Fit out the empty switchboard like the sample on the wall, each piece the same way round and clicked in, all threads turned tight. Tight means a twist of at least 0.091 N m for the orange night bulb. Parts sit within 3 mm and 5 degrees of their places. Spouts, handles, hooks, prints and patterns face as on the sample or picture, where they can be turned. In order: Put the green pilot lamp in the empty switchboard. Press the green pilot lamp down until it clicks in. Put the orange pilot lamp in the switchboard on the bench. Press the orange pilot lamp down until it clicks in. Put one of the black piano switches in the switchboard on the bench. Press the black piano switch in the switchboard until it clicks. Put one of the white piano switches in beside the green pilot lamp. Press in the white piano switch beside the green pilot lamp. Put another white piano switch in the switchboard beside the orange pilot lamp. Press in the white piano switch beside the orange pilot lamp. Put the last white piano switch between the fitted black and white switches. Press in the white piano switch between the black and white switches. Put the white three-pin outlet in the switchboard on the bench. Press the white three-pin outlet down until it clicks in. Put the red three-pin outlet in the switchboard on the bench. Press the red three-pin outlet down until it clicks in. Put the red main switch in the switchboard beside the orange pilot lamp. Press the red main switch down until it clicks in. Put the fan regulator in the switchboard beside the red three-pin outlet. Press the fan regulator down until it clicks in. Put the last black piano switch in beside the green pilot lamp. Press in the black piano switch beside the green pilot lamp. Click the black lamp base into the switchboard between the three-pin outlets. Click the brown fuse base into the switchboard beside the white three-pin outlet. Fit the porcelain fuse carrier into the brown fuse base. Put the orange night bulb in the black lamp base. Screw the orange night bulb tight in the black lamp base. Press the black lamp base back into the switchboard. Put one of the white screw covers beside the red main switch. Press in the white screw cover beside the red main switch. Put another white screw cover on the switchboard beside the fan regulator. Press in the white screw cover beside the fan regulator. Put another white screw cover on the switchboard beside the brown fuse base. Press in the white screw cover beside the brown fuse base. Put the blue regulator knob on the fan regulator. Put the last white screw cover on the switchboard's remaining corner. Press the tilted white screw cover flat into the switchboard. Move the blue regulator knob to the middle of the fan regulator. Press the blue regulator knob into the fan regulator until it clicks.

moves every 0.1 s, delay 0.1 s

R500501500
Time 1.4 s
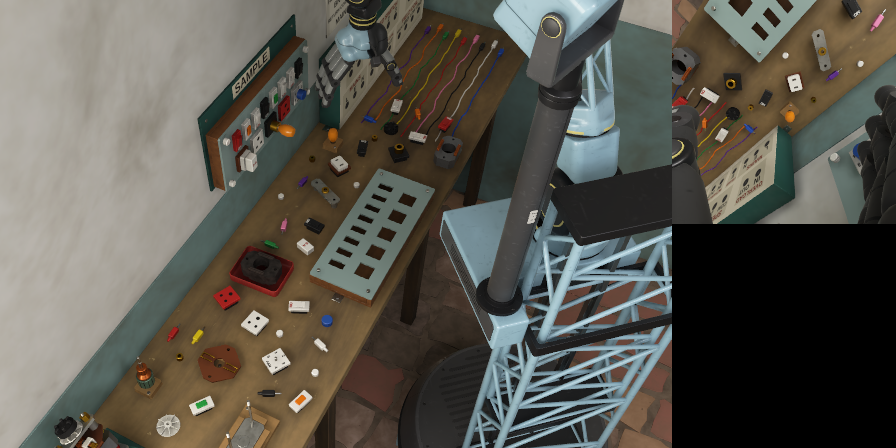C550 R519799609500600500403500475152t500408676i530590678m500590678r470590678e599669552

Ri500503499r500503499
Ri500513494r500513494
Ri500520490r500520490
Ri500528483r500528483
Ri500521485r500521485
Ri500511491r500511491
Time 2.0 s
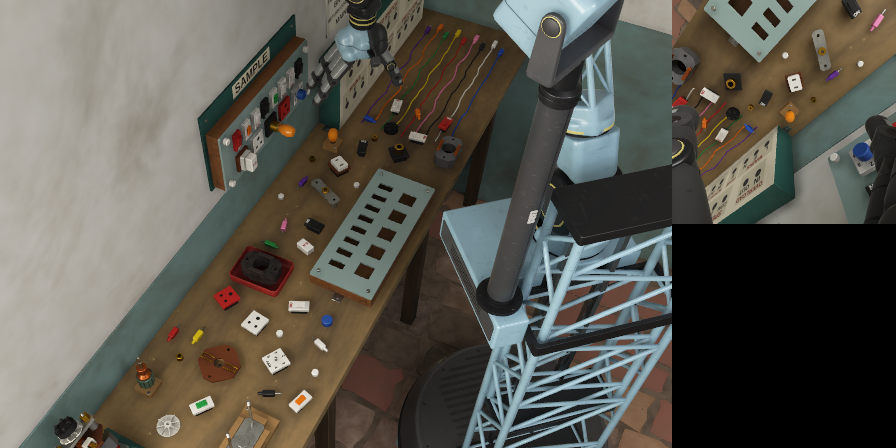C550 R519799609500600500403500475152t500407676i530619662m500590678r470619662e599669552

Ri500505496r500505496
hold
hold
R499502495501500500500i500505496r500505496
R498503488502500501500i500504496r500504496
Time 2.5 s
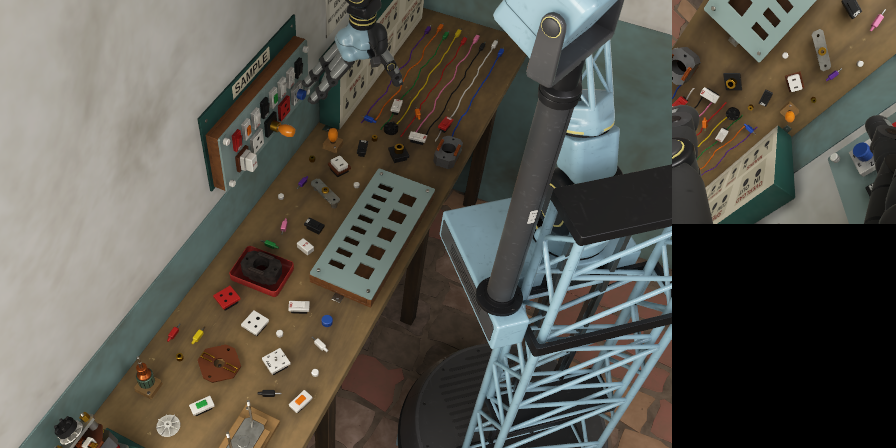C550 R518800608500600500403500475152t500407676i530622659m500590678r470622659e599669552

R494504473504500501500
R490506458507499502500i500501499r500501499
R487509447509499502500
R486510441509500502500
R486510440509499503500
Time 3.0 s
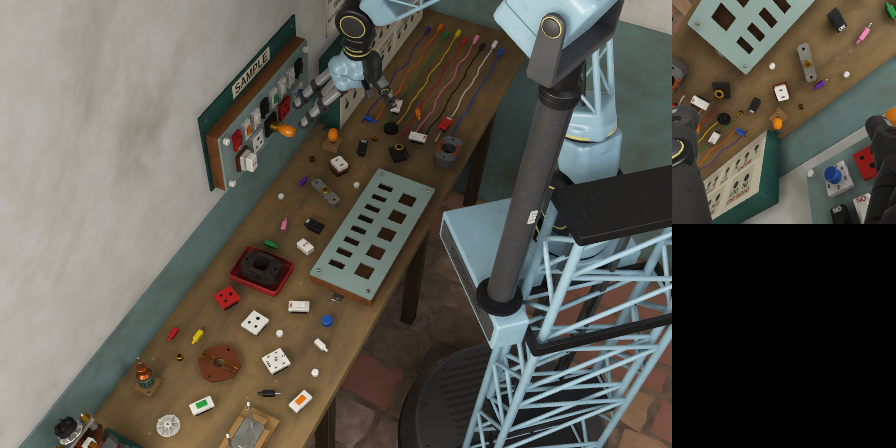C550 R512803585497599513403500475152t500407676i530625657m500590678r470625657e597665537

R486509443509499503500
R487509446508499503500
R488509449508499503500
R488509450507500502500
R488508450507500502500e489501489
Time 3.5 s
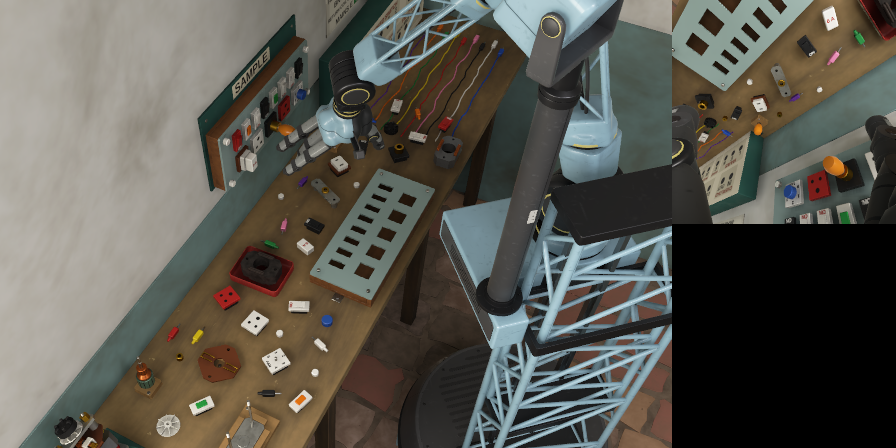C550 R504807556492595529403500474152t500407676i530624657m500590678r470624657e593663525

R488509451507499503500
R488509450508499503500
R488509448508500502500
R487510448508500502500
R487510449508499503500
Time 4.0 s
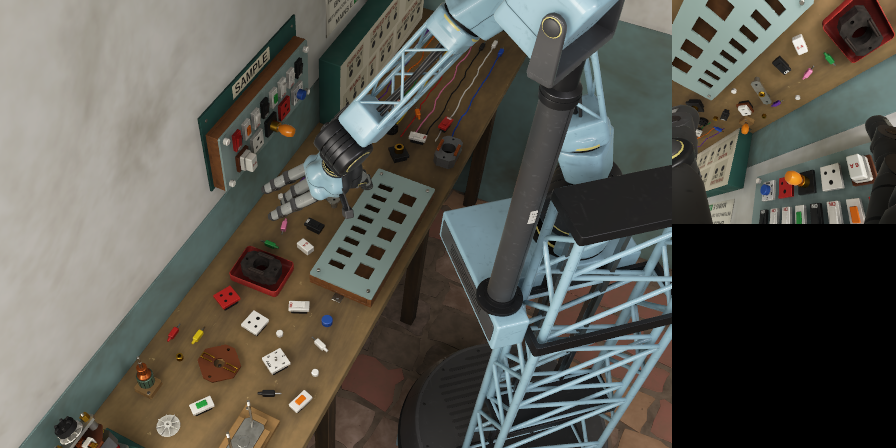C550 R497812529489589543404501473152t500407676i530624657m500590678r470624657e581666519

R488509450507499503500
R491507461505499502500
R494505476504500501500
R498503489502500501500
hold
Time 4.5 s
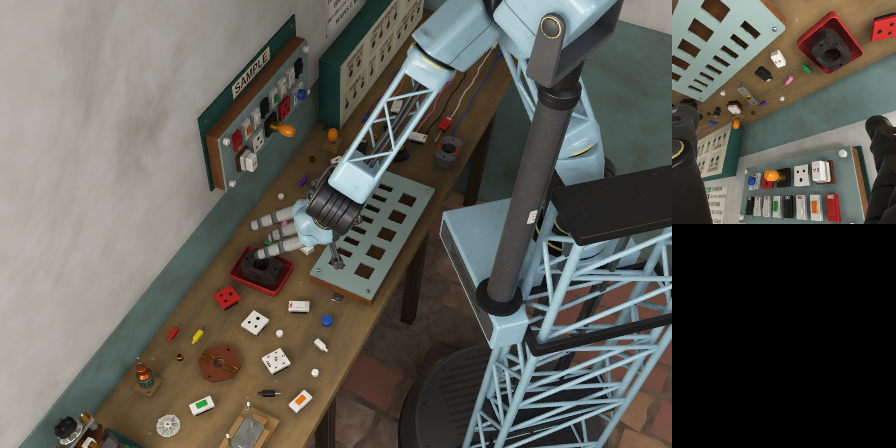C550 R492815512486584552404500473152t500407676i530624657m500590678r470624657e569670513

hold
hold
hold
hold
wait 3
R500503500
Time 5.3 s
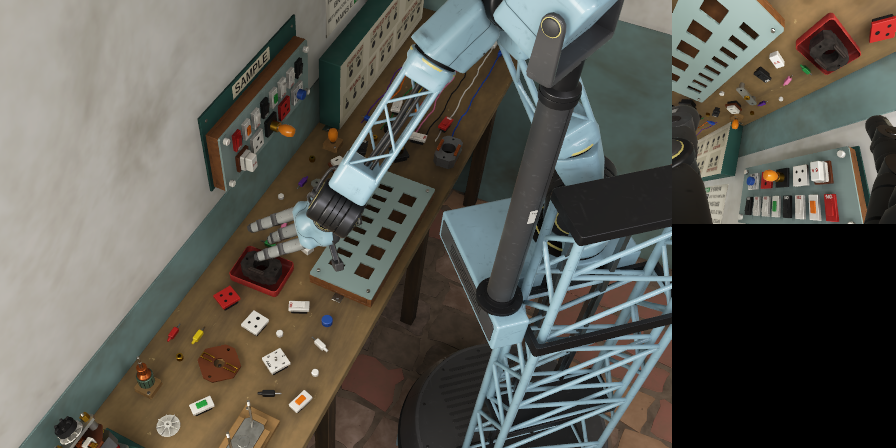C550 R492815512485585551404500472152t500407676i530624657m500590678r470624657e569670513

R500508500e501506501
R500516500e502514501
R501522500e502520500
R501527500e499522500
R500526500e499522500
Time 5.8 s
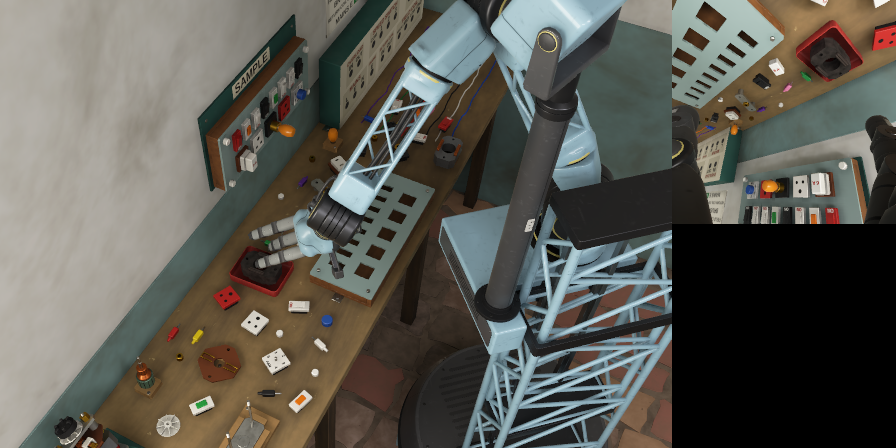C550 R492824511485585551404500472152t500407676i530624657m500590678r470624657e568678513

R500524500e501521500
R500522500e502520500
R500521500e503519500
R500521500e503519500
R501520500e504519500
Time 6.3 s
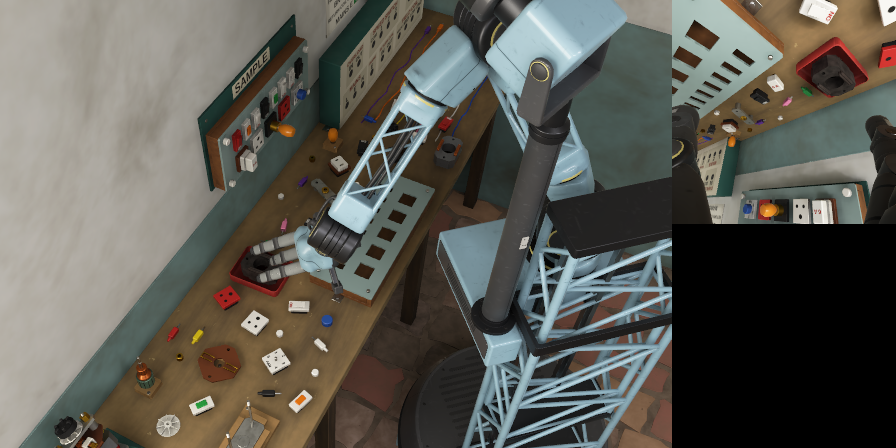C550 R492836511485585551404500472152t500407676i530624657m500590678r470624657e567690513

R500515500e507517500
R500508500e507510500
Re504502500
hold
hold
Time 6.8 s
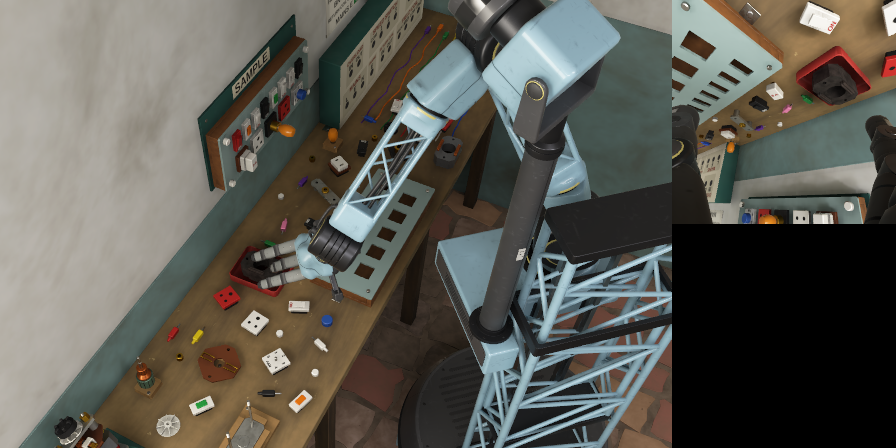C550 R492839511485584551404500472152t500407676i530624657m500590678r470624657e569695513

hold
R495504494498503500500t500501500m500499500
R488507486497508499500t500504500m500496500
R476512475494515498500t500508500m500493500
R466516464491522499500t500510500m500491500
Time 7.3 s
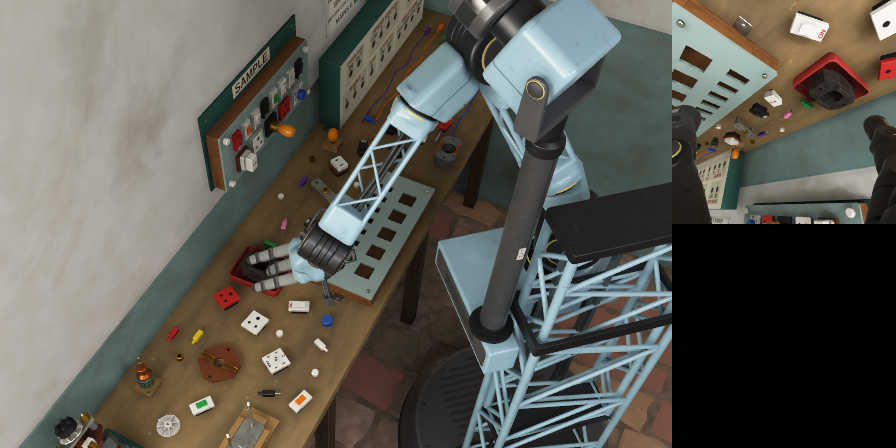C550 R487842505492587548401500485151t500412676i530624657m500586679r470624657e560700514

R460520457489526500500t500510500m500490500
R458522452488527500500t500509499m500490499
R457521452488528502500t500507499m500490499
R456521452488529504500t500506500m500490500
R457521452488528505500t500506500m500490500
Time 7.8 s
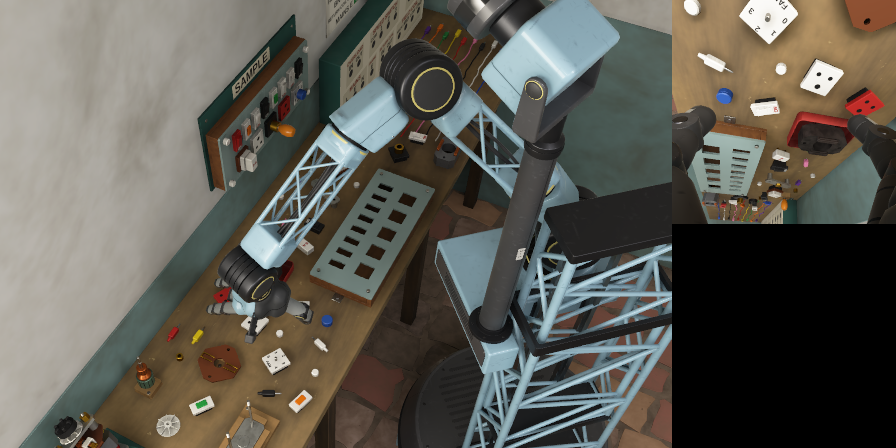C550 R463853480511595528407500537122t500425676i530624657m500569678r470624657e534719511

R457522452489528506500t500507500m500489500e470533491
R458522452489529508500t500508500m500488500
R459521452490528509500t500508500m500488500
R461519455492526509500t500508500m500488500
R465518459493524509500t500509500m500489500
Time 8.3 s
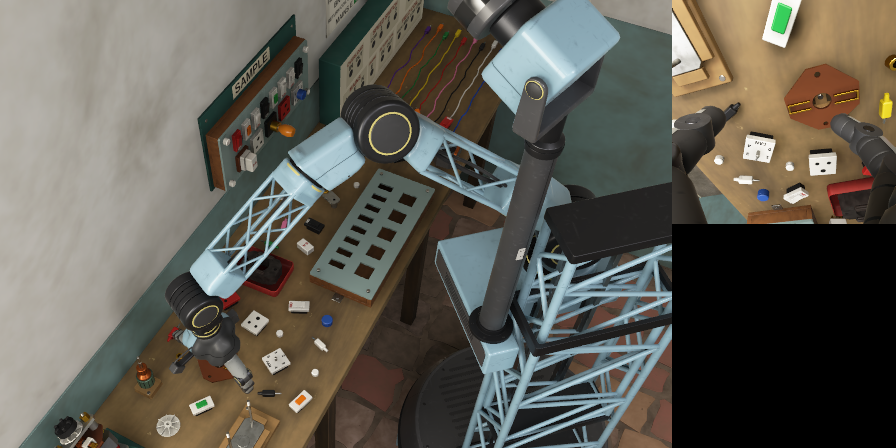C550 R440864454508600506439500579094t500435676i530624657m500552678r470624657e519737502

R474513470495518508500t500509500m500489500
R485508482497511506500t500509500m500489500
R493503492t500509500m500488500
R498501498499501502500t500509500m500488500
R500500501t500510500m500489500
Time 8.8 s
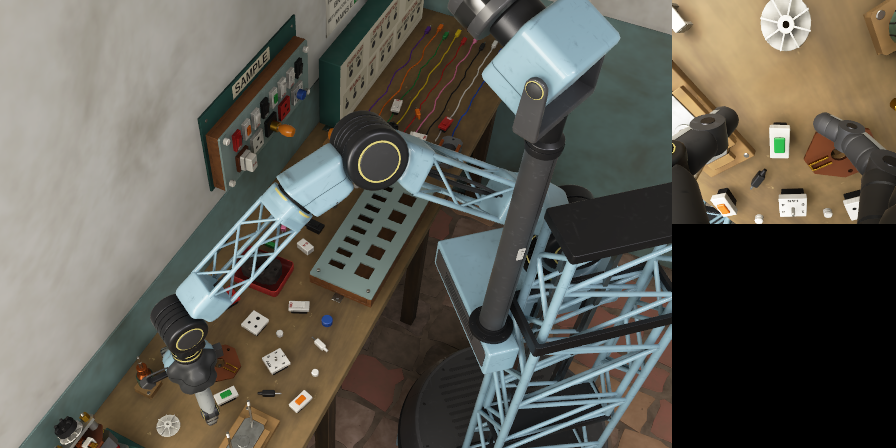C550 R432868445501600500455500589065t500447676i530624657m500535678r470624657e517742496

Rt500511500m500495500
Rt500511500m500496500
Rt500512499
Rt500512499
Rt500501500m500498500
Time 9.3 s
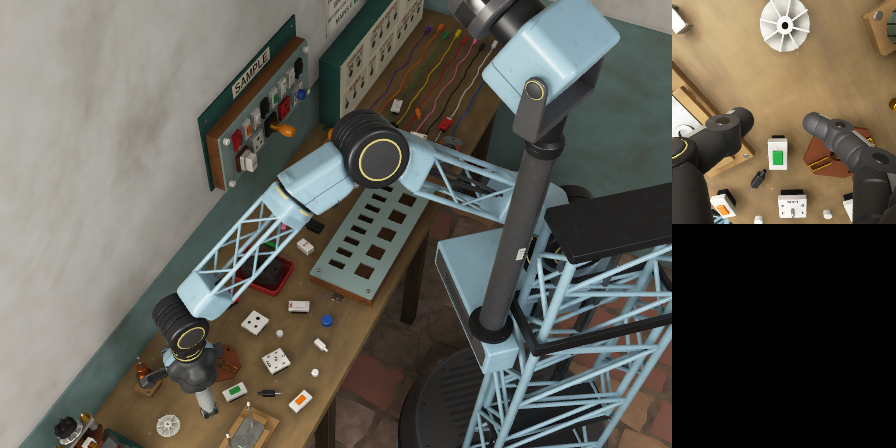C550 R432868445500600500455500589042t500463676i530624657m500528678r470624657e517741496

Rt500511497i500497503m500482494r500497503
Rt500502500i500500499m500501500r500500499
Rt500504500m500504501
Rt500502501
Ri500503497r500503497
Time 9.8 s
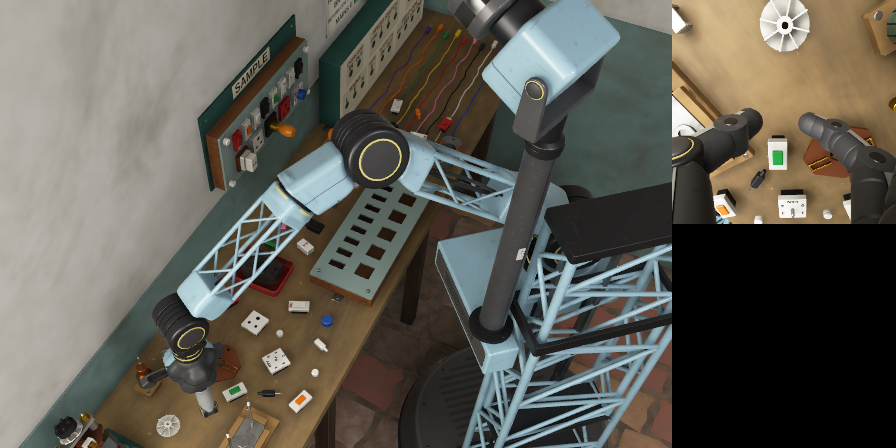C550 R432868445500600500455500589035t500468675i530620661m500526678r470620661e517741496

Ri500503497r500503497
Ri500503497r500503497
R503498502t500497500m500504500
R510490506500499500500t500493500i500503497m500508500r500503497
R520481511500496501500t500490500i500503497m500510500r500503497
R531474517499490501500t500491500i500503497m500509500r500503497e524464524
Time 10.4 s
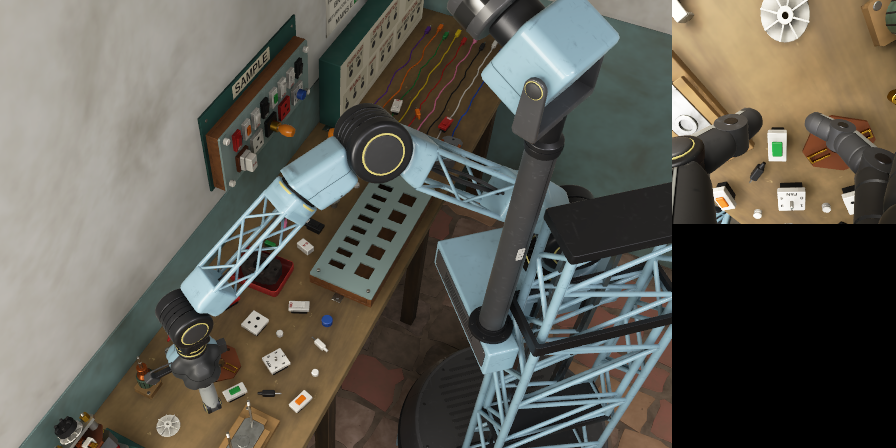C550 R436864447499600500452500588046t500464676i530617664m500534678r470617664e521735499

R535475519499482501500e525466529
R525486515499472501500i500505496r500505496
R514496507498466501500t500499500
R505501503497463501500
R501500502497462501500i500505496r500505496
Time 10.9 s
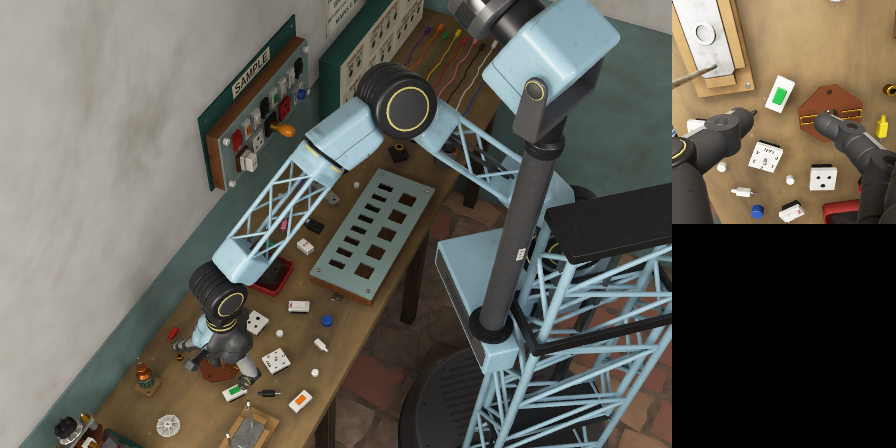C550 R447857453497600496414500551057t500459676i530620661m500539678r470620661e528726513

R500500501497462501500i500505496r500505496e492512528
R499503500497462500500
R499506501496463500500
R500512500496464500500i500502498r500502498
R500521501497466499500
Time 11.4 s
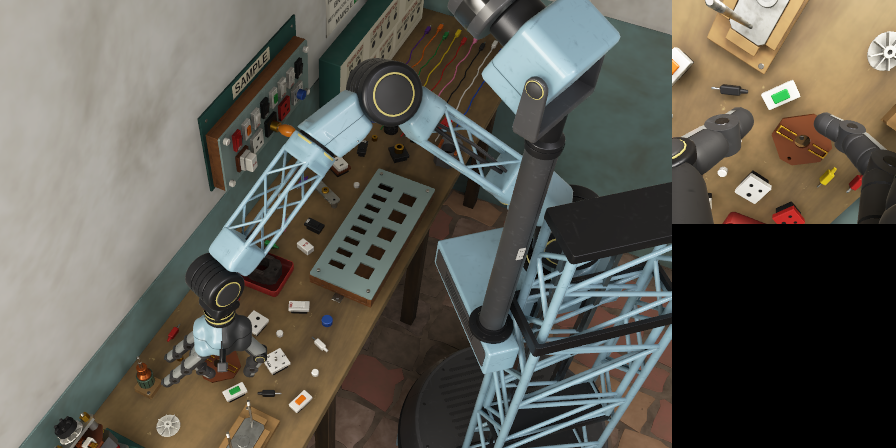C550 R447859453502599489402500482057t500459676i530623659m500539678r470623659e523735527

R499526501498471499500
R499522500498480499500e487524511
R501514500499488500500e493515508
hold
hold
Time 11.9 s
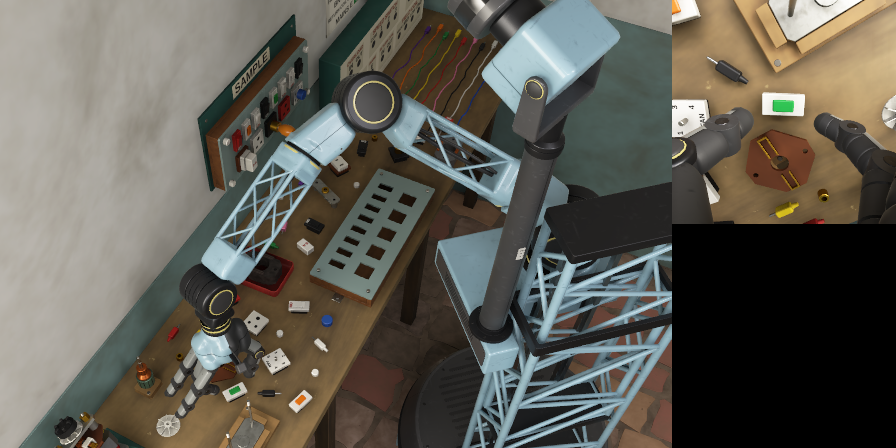C550 R447868453507599488413500450057t500459676i530623659m500539678r470623659e517746531

hold
hold
R501510499500500499500
R502519498
R502521497
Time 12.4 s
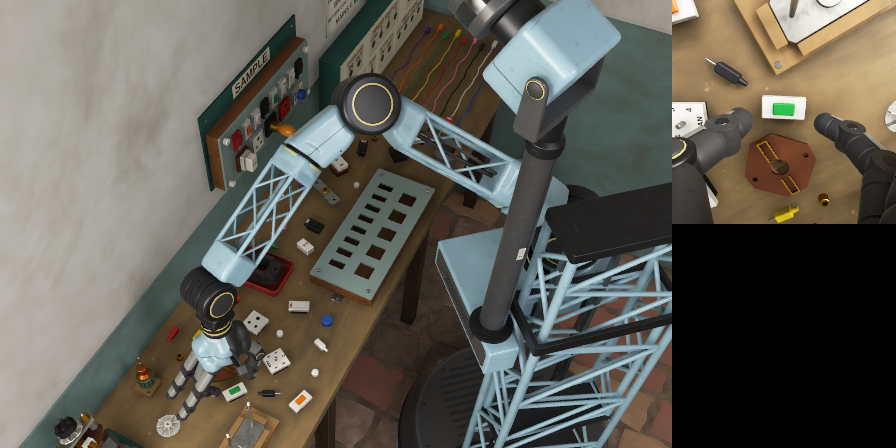C550 R448872453508599488413501450057t500459676i530623659m500539678r470623659e516748531

R502516498
R501510499
R500504500
hold
hold
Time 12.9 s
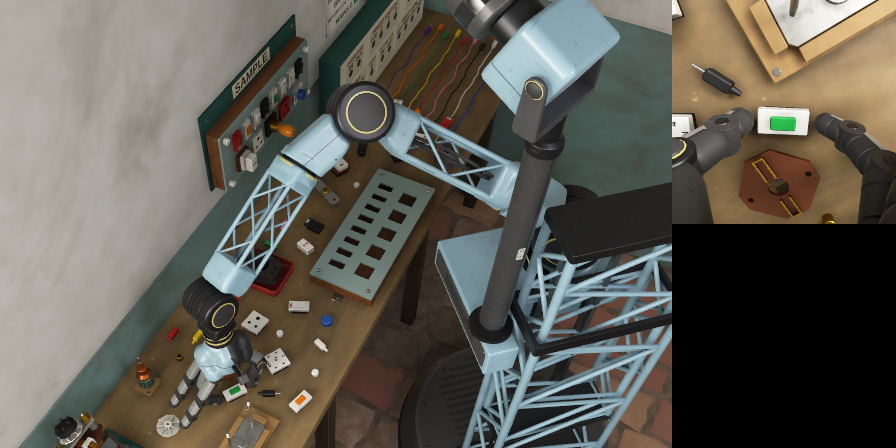C550 R448876452508599488413501450057t500459676i530623659m500539678r470623659e514750530

Rt500501500i500502498m500498500r500502498
Rt500505500m500495500
Rt500508500m500492500
Rt500511500m500490500
Rt500503499i500502498m500495499r500502498
Rt500510497i500499500m500482495r500499500
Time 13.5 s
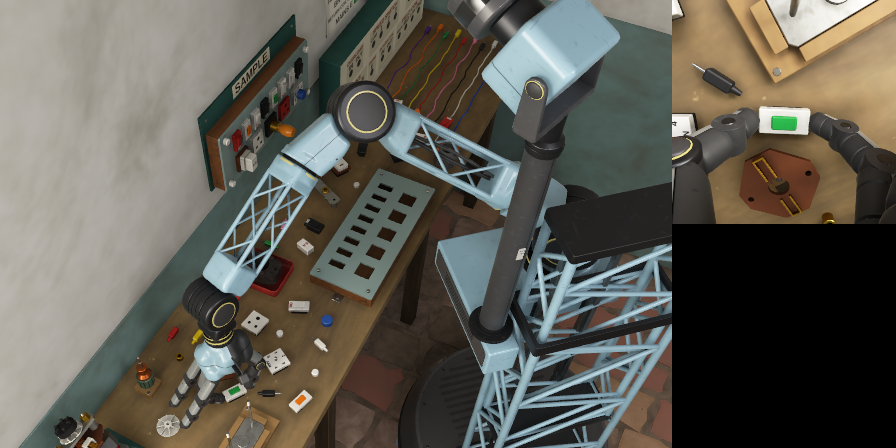C550 R448876452508599488413500450045t500465676i530622660m500533678r470622660e514750530

Rt500519494i500496503m500469489r500496503
Rt500523492i500494505m500465486r500494505
R500499501t500525492i500495504m500464486r500495504
R501492502i500496503r500496503
R504483505500501500500i500496503r500496503
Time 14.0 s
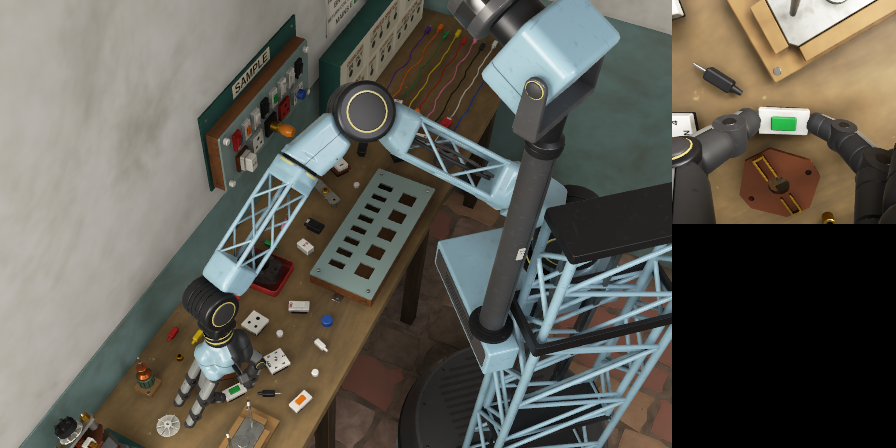C550 R448875452508599488413501450041t500466675i530612667m500531678r470612667e515749530

R511474516500504500500
R518470528500507500500
R526478541500510500500e532466531
R532491551500512500500i500498501r500498501
R534499556500513499500
